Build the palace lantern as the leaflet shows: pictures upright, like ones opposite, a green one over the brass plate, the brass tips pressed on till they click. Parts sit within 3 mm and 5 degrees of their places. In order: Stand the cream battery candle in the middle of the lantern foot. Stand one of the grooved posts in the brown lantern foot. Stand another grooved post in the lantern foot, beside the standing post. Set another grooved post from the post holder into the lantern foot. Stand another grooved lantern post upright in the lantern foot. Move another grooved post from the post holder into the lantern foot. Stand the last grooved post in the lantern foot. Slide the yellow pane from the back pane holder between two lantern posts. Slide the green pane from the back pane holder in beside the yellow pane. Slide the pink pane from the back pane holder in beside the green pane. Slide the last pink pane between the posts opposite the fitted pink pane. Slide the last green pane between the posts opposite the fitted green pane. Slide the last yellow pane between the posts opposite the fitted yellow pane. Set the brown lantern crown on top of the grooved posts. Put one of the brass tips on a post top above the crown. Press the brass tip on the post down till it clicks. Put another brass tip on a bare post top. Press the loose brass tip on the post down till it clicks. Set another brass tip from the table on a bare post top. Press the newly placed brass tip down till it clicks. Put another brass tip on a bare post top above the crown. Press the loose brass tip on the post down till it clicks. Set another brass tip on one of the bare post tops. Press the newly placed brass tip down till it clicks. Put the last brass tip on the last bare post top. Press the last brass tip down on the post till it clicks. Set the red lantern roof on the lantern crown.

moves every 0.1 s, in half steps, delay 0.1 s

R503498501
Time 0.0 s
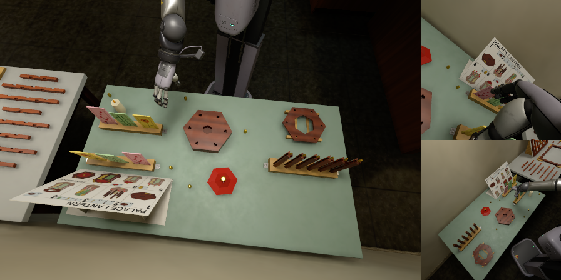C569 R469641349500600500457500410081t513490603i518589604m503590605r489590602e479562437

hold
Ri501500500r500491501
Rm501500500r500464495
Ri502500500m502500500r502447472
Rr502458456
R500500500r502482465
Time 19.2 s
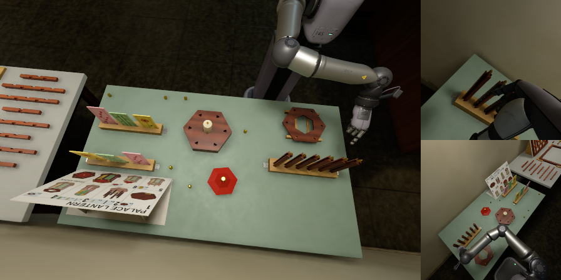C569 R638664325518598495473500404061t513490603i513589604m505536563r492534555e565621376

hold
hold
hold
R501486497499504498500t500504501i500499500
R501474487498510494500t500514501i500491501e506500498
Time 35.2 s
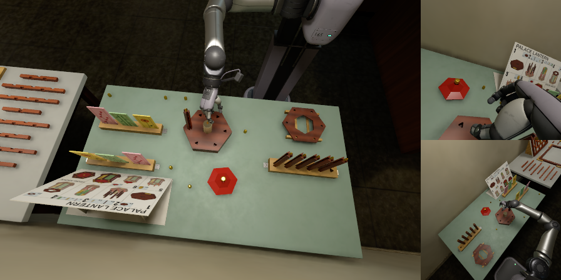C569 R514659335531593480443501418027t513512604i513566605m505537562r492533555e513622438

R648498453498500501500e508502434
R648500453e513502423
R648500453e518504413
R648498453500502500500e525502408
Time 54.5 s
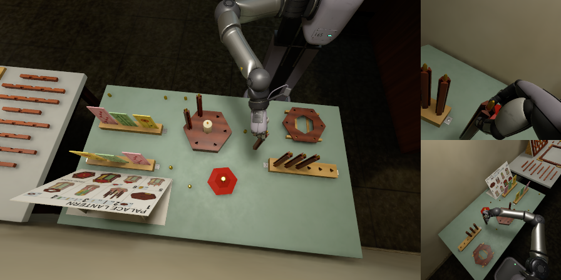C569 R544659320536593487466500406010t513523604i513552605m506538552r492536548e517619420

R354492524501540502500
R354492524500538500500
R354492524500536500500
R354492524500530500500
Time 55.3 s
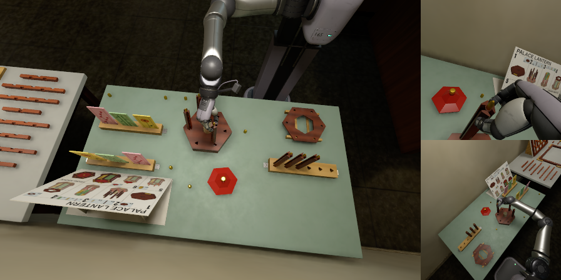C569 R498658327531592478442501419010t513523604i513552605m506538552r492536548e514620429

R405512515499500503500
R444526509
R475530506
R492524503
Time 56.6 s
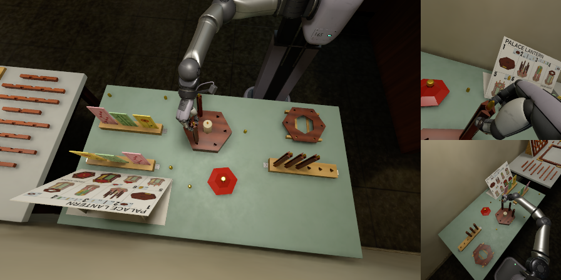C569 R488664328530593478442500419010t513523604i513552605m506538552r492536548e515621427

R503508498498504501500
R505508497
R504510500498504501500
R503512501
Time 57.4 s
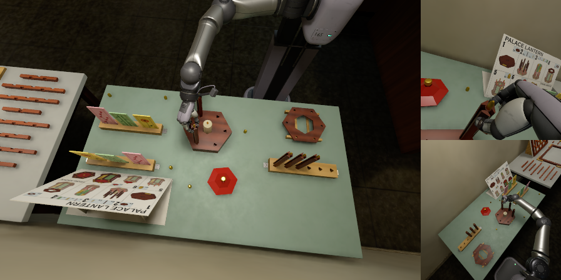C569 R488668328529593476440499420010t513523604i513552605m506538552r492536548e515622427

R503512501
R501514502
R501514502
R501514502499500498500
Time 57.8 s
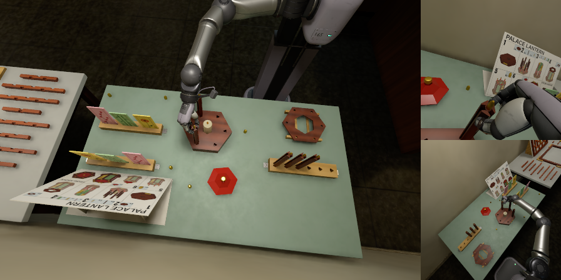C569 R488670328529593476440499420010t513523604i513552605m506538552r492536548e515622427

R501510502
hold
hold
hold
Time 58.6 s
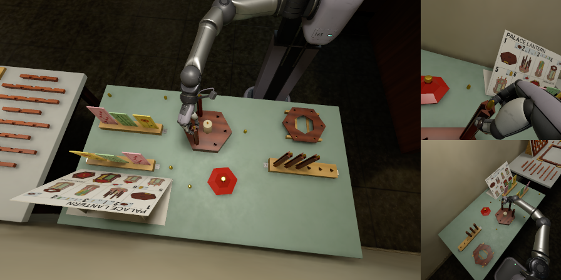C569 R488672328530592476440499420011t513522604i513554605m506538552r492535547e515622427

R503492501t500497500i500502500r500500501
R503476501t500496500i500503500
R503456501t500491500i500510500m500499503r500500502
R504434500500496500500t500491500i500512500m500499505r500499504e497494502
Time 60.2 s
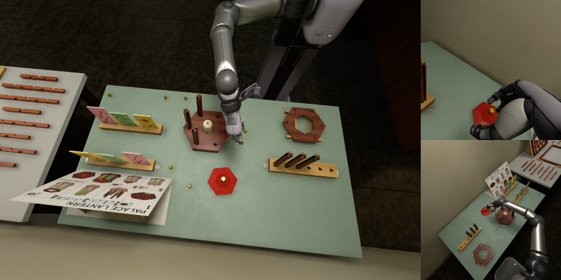C569 R540659315537593499498500400028t513512604i513567606m505537563r492533555e519620415

R649500467500454500500
R648500465500454500500
R648500465500452500500e554508421
R648502465500452500500e565508416
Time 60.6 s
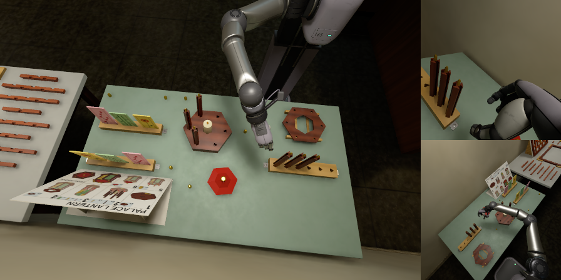C569 R561659311537593507520500402028t513512604i513567606m505537563r492533555e526620403

R651502465500456500500e571514417
R651502465500466500500
R649500467
R644502470500490500500
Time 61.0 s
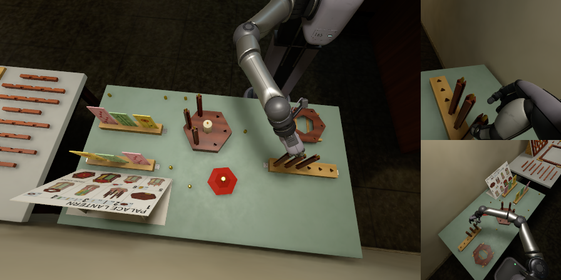C569 R584659305534593515539500408028t513512604i513567606m505537563r492533555e537621390

R632504473
R599514480
R564526488
R530524495
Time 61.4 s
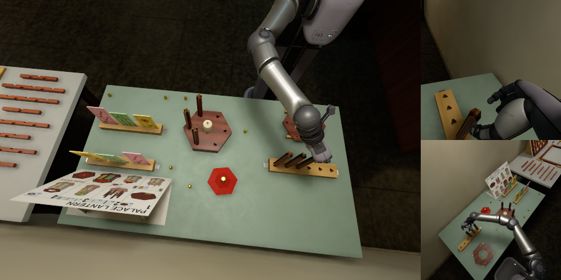C569 R601661301534593516541501409028t513512604i513567606m505537563r492533555e547621384

R512516500
hold
hold
hold
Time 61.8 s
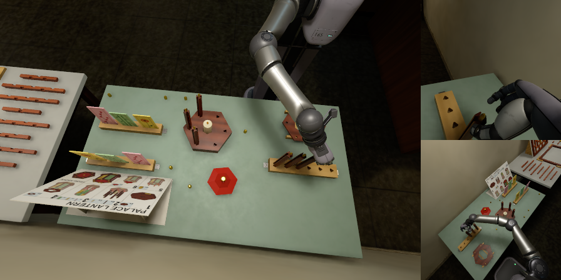C569 R602664301534593516541500409028t513512604i513567606m505537563r492533555e547622383

hold
hold
R502498503
hold
R502498503
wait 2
R501508502498500501500t500505500i500495500
R501520502
R501536502t500505500i500495500e499526503
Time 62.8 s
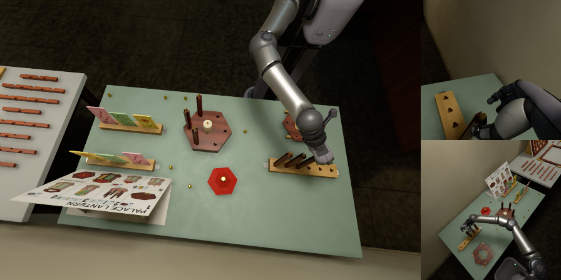C569 R602665301534593515541500409022t513516604i513563606m505537563r492533555e547622383

R501544502t500504500i500494500
R501542502t500504500i500494500
R501536502i500494500
R501524502t499504500i500494500
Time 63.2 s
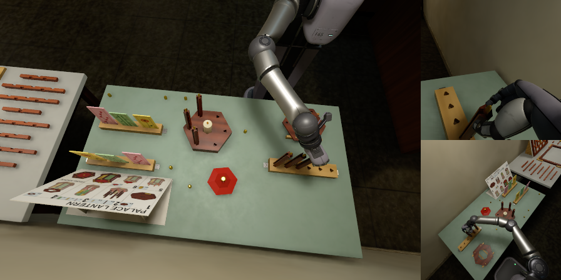C569 R602672301534593515541500409014t513520604i513556606m505537563r492533555e547626383

Rt499504500i500494500
Rt499504500i500494500
Rt500501500i500497499
Rt501505499i501494498m500500499
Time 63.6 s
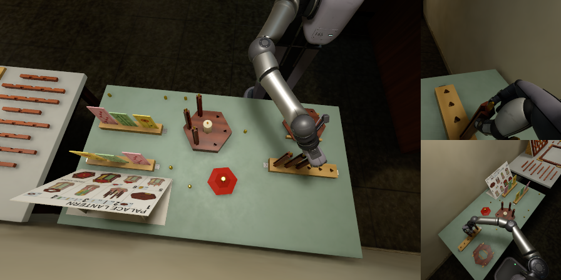C569 R602673301534593515541500409011t513521605i513552606m505537563r492533555e547627383

Rt501510498i502490497m500500497r500500498
Rt501512496i502489496
R504496502t501512497m500500497r500500497
R504482502t501512497i502488496m500500497
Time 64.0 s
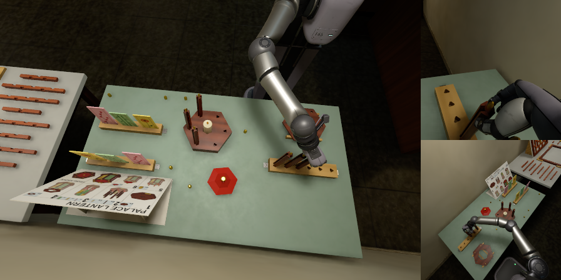C569 R602673301534593515541500409009t513522604i514551605m505537560r492533553e547627383

R504466502r500500498
R502448503m500500497r500500498
R498440511
R487446539t501512497i501488496m500500498r500500498
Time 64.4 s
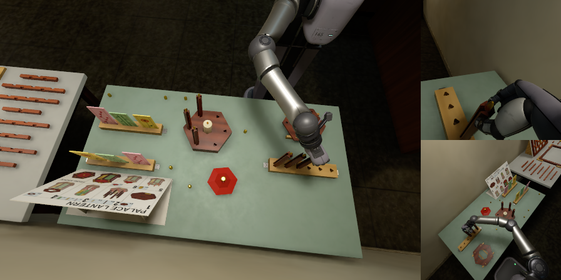C569 R602666302534593515541500409009t513522604i514551605m505537556r492533551e547624384

R473456574m500500498r500500498e428478551
R460472608
R450482629m500500498r500501498
R442488636
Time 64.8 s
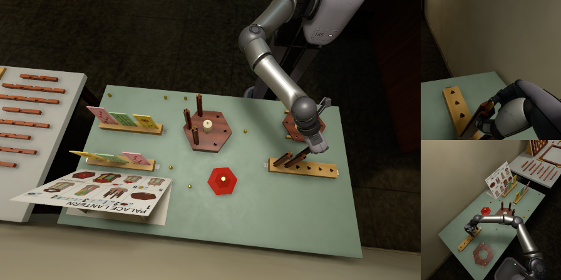C569 R597662314534593514540499409009t513522604i514551605m505537554r492534549e534620393

R434492635
R419492625
R404492613m500501499r500501499e430512625
R386492596
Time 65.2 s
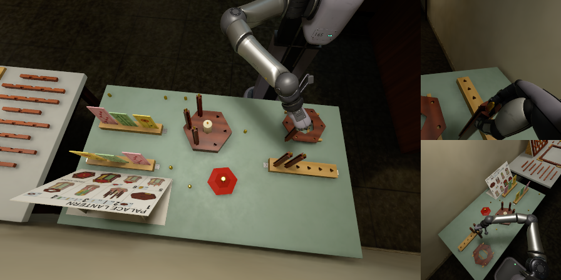C569 R582661336534593514540499408010t513522604i514551605m505538553r492535547e520619412

R376492581
R367492566
R363492556
R360490551500498500500
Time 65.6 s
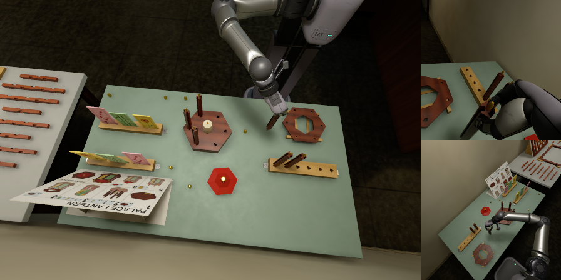C569 R561660347534593515540500409010t513522604i514551605m505538552r492535547e514621430

R357490548
R357490548
R357492548
R357492548
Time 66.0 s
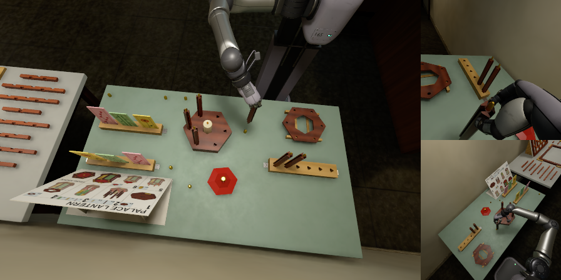C569 R542658353534593515541499409010t513522604i514551605m505538552r492535547e513622441

R360492549
R364494546
R375498542
R409512532
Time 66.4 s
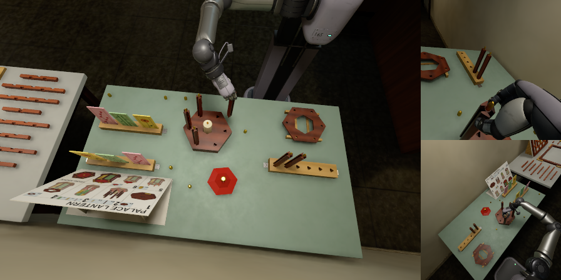C569 R520658360534593515541499409010t513522604i514551605m505538552r492535547e513622445

R445526518
R477530508
R492526503t502513497r500501500
R500518500
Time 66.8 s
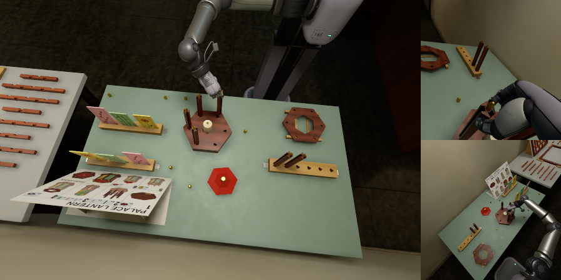C569 R512662363534593515541500409010t513523604i514551605m505538552r492536547e513622445

R503512501
hold
hold
hold
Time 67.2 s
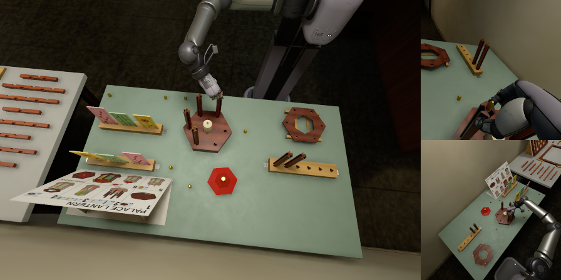C569 R512663363534593515541500409010t513523604i514552605m505538552r492536547e513622445

hold
hold
hold
R502498499
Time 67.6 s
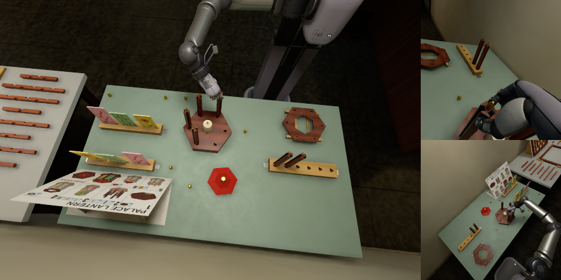C569 R512664363534593515541500409010t513523604i514552605m505538552r492536547e513622445

hold
hold
hold
hold
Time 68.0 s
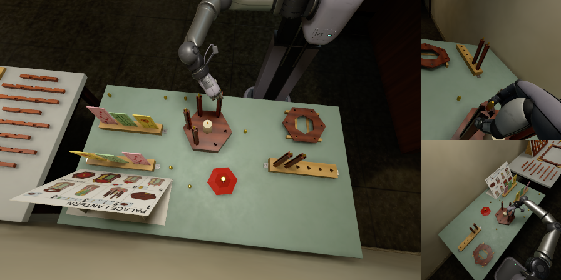C569 R512664363534593515541500409010t513523604i514552605m505538552r492536547e513622445

R502502499
R502504496501502502500
R502506496503504501500
R501506494503506501500
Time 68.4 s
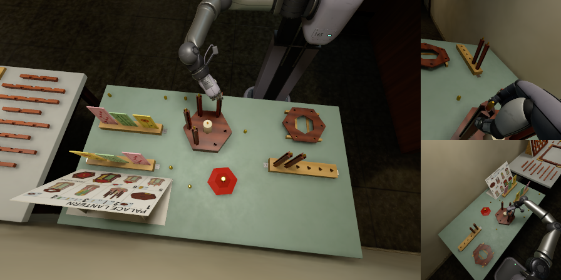C569 R512664362534593515540500409010t513523604i514552605m505538552r492536547e513622445

R501506497503506501500
R501506497
R501508497501504502500
R502512499
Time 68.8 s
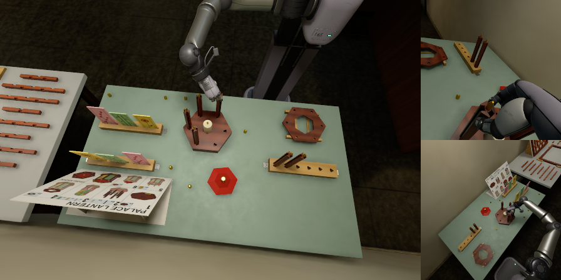C569 R512665362534593515538501407010t513523604i514552605m505538552r492536547e513622445

R502514499
R503514501
R503514501
R503514501
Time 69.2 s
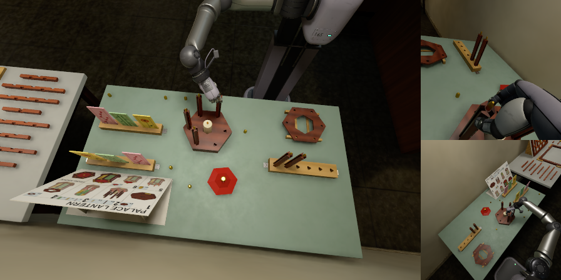C569 R512668362534593515537502407010t513523604i514552605m505538552r492536547e513623445

R503514501
R503514501
R503514501
R503514501
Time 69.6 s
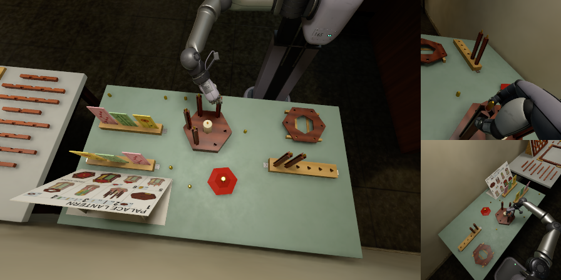C569 R512670362534593515537502407010t513523604i514552605m505538552r492536547e513623445

R503512501
hold
hold
R502498499
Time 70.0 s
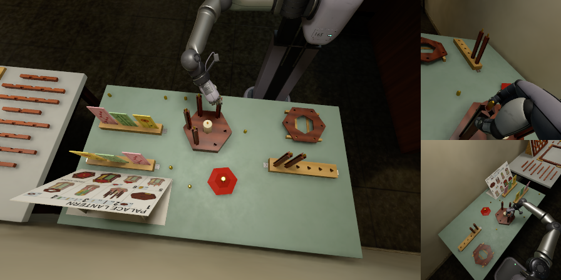C569 R512671362534593515537501407010t514523604i514552605m505538552r492536547e513623445

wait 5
Rt501507498i501494498
R503496501t500501500i500499500
Rt500499500i500501500
R503490501t500497500i500502500
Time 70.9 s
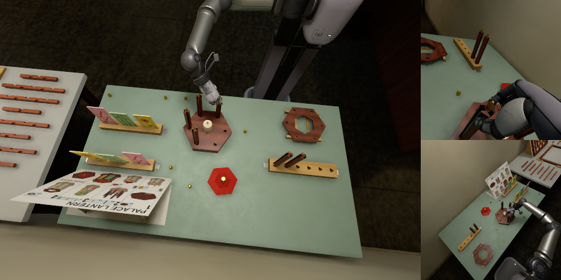C569 R512671362534593515537502407012t513521605i514553606m505538552r492536547e513623445

R503476501t500496500i500503500
R502456499t500493500i500509500m500499502r500499502
R503434498500502500500t500491500i500512500m500499505r500499504
R512422492500508500500t499494500i499510500r500499504
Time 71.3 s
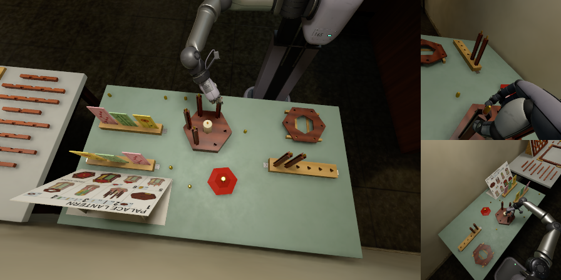C569 R512666362534593515537502407022t513515605i514562606m505537555r492535549e513623445

R543434470500518500500m500500505r500499505
R574456446500530500500m500500505r500499504
R604478425500538500500r500499504
R618492413500542500500m500500503
